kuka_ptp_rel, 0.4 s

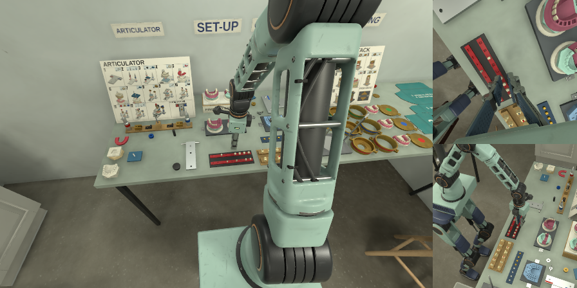R joints 5 28 5 118 -5 33 -74, 456 -3 69, 1 0 -100, 98 -22 1, 16. Torso joints 395. Base. Camera -6 127 674, 61 -7 -79, -11 -99 0

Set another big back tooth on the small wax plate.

PTP_REL {A1 2.08, A2 1.59, A3 2.13, A4 3.26, A5 -2.81, A6 -5.02, A7 -7.97}
